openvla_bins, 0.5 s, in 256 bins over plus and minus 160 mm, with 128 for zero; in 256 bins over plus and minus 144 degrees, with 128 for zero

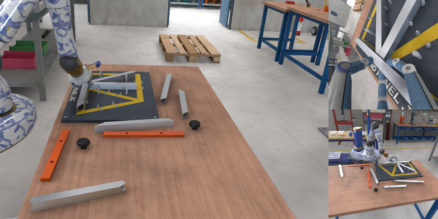R -353 -119 1526, 2 24 97, -1 97 -24, 33, tips 0 -34 146, 18 8 150, -19 7 150. Base. Camera 604, 6 -91 -42

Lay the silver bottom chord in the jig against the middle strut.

128 134 131 128 128 128 33 128 128 128 138 132 133 118 131 133 128 128 128
